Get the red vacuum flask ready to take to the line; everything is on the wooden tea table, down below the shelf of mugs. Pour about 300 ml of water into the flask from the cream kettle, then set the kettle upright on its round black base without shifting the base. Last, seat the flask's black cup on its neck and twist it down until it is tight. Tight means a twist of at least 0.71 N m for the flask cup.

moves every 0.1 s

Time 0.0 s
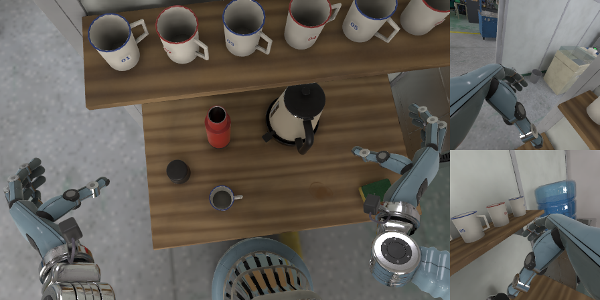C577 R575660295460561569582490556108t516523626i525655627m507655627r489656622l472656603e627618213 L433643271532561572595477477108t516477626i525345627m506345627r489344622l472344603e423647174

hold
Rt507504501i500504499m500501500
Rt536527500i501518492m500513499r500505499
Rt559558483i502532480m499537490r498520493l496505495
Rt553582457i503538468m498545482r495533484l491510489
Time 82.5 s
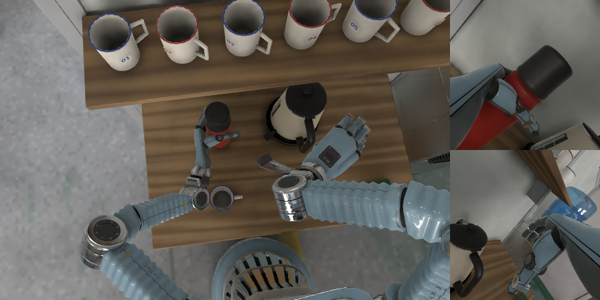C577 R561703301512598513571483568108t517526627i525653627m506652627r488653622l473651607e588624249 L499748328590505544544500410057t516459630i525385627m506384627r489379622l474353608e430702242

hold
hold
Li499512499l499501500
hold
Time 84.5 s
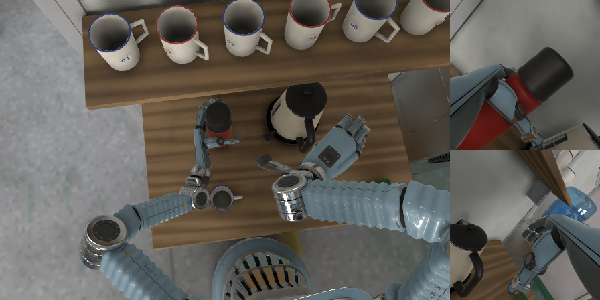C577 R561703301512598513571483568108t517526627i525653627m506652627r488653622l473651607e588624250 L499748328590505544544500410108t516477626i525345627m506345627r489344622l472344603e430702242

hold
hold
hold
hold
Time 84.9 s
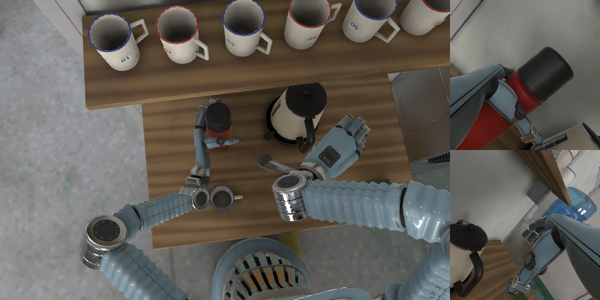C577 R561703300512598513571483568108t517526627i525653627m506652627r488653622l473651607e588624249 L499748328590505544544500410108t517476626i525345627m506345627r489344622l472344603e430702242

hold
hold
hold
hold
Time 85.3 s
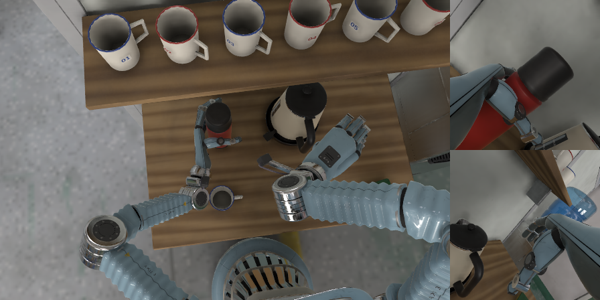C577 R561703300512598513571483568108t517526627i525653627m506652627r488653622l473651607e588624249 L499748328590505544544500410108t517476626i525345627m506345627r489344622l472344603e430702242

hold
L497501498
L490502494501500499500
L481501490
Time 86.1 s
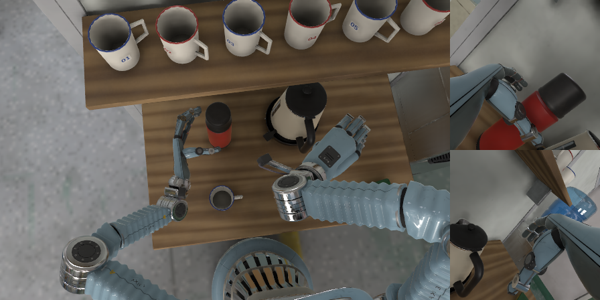C577 R561703300512598513571483568108t517526627i525653627m506652627r488653622l473651607e588624250 L482747319590505544544500410108t517476626i525345627m506345627r489344622l472344603e422698231

L465487483e486481471
L468486484e489479474
L475488488
L485493493
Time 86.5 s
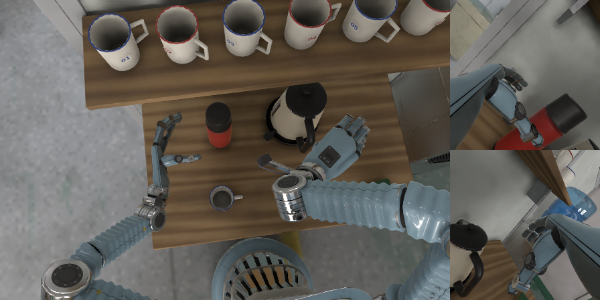C577 R561703300512598513571483568108t517526627i525653627m506652627r488653622l473651607e588624250 L469741313590505544544500410108t517476626i525345627m506345627r489344622l472344603e417690219

L495497497
hold
hold
hold
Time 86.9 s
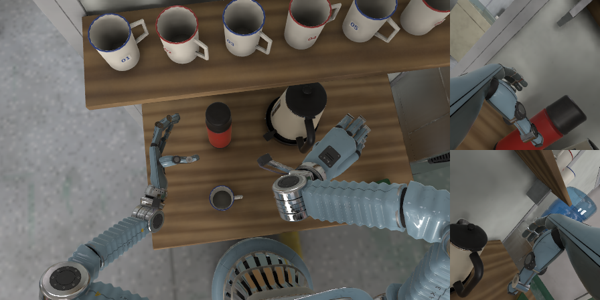C577 R561703300512598513571483568108t517526627i525653627m506652627r488653622l473651607e588624250 L469741313590504544544500410108t517476626i525345627m506345627r489344622l472344603e417689218

hold
hold
hold
hold
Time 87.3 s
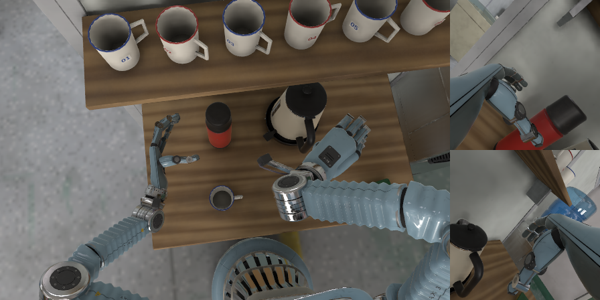C577 R561703300512598513571483568108t517526627i525653627m506652627r488653622l473651607e588624249 L469741313590504544544500410108t517476626i525345627m506345627r489344622l472344603e417689218

hold
hold
hold
hold
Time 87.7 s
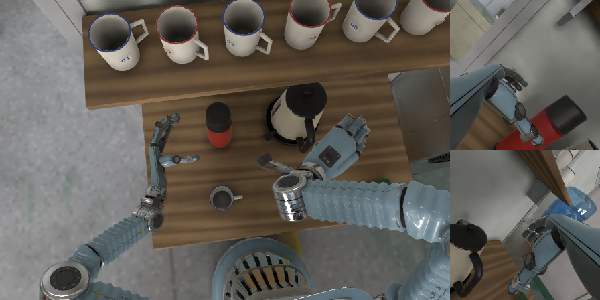C577 R561703300512598513571483568108t517526627i525653627m506652627r488653622l473651607e588624249 L469741313590504544544500410108t517476626i525345627m506345627r489344622l472344603e417689218

hold
hold
hold
hold
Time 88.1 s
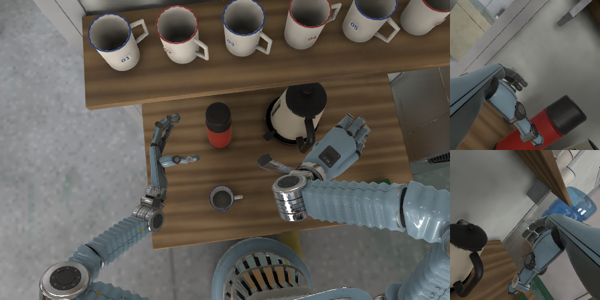C577 R561703300512598513571483568108t517526627i525653627m506652627r488653622l473651607e588624249 L469741313590504544544500410108t517476626i525345627m506345627r489344622l472344603e417689218

done
